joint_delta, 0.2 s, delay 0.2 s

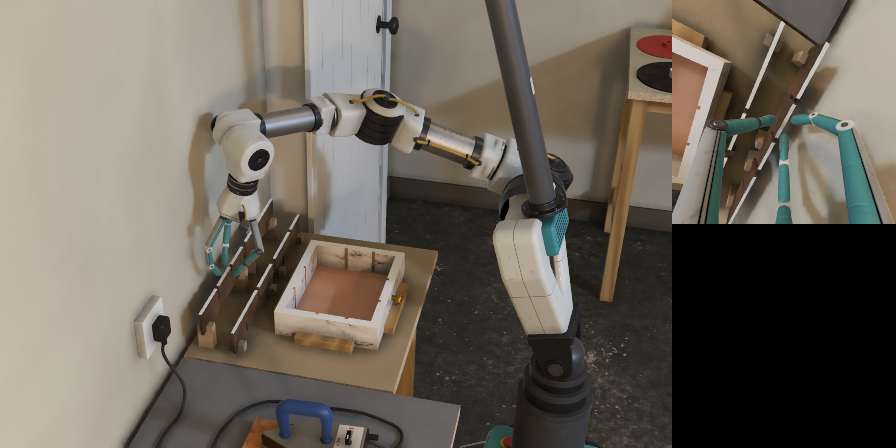R joints 128 -7 -94 51 -80 91 -124, 680 201 937, 22 2 -97, 97 3 22, 26, tips 0 -20 199, 16 10 199, -17 10 199. Torso joints 149. Camera -115 1712 2112, 29 -79 -53, -94 -34 0

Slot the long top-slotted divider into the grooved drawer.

R497484496475491492458504t500498500i502501501m499501500
